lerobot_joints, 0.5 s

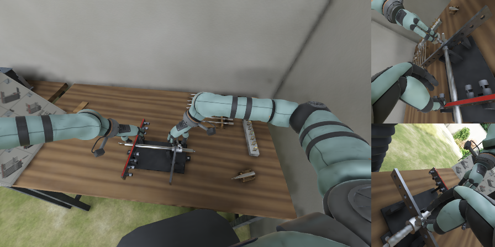R joints 57 51 -64 103 108 -63 -19, 418 -85 139, 0 -2 -100, 0 100 -2, 17, tips 12 25 104, 17 54 106, 4 54 106. L joints 82 53 -99 100 97 -24 -19, 480 84 136, 21 0 -98, -14 99 -4, 26, tips 12 -20 104, 18 -59 105, 3 -59 105. Torso joints 321. Base. Camera 98 -21 647, 62 -17 -77, -25 -97 1
{"right_j1.pos": 57.4, "right_j2.pos": 50.9, "right_j3.pos": -64.2, "right_j4.pos": 103.3, "right_j5.pos": 107.7, "right_j6.pos": -63.1, "right_j7.pos": -18.6, "right_grip.pos": 21, "right_thumb_x.pos": 12.4, "right_thumb_y.pos": 24.5, "right_thumb_z.pos": 104.2, "right_index_x.pos": 17.5, "right_index_y.pos": 54.3, "right_index_z.pos": 105.6, "right_middle_x.pos": 3.5, "right_middle_y.pos": 54.2, "right_middle_z.pos": 105.6, "left_j1.pos": 81.8, "left_j2.pos": 53.3, "left_j3.pos": -98.5, "left_j4.pos": 100.1, "left_j5.pos": 96.7, "left_j6.pos": -23.9, "left_j7.pos": -19.2, "left_grip.pos": 32, "left_thumb_x.pos": 12.3, "left_thumb_y.pos": -20.5, "left_thumb_z.pos": 104.3, "left_index_x.pos": 17.8, "left_index_y.pos": -58.9, "left_index_z.pos": 105.1, "left_middle_x.pos": 3.3, "left_middle_y.pos": -58.9, "left_middle_z.pos": 105.2, "t1.pos": 321.3, "forward.pos": 0.0, "left.pos": 0.0, "turn_left.pos": 0.0}

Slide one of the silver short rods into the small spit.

{"right_j1.pos": 68.9, "right_j2.pos": 33.9, "right_j3.pos": -68.6, "right_j4.pos": 75.1, "right_j5.pos": 147.1, "right_j6.pos": -112.9, "right_j7.pos": -68.4, "right_grip.pos": 21, "right_thumb_x.pos": 12.8, "right_thumb_y.pos": 24.2, "right_thumb_z.pos": 104.6, "right_index_x.pos": 17.5, "right_index_y.pos": 54.8, "right_index_z.pos": 105.6, "right_middle_x.pos": 3.4, "right_middle_y.pos": 54.0, "right_middle_z.pos": 105.4, "left_j1.pos": 81.9, "left_j2.pos": 53.4, "left_j3.pos": -98.6, "left_j4.pos": 100.3, "left_j5.pos": 96.4, "left_j6.pos": -23.9, "left_j7.pos": -19.0, "left_grip.pos": 32, "left_thumb_x.pos": 12.4, "left_thumb_y.pos": -21.2, "left_thumb_z.pos": 104.3, "left_index_x.pos": 17.8, "left_index_y.pos": -58.9, "left_index_z.pos": 105.1, "left_middle_x.pos": 3.3, "left_middle_y.pos": -58.7, "left_middle_z.pos": 105.1, "t1.pos": 321.2, "forward.pos": 0.0, "left.pos": 0.0, "turn_left.pos": 0.0}
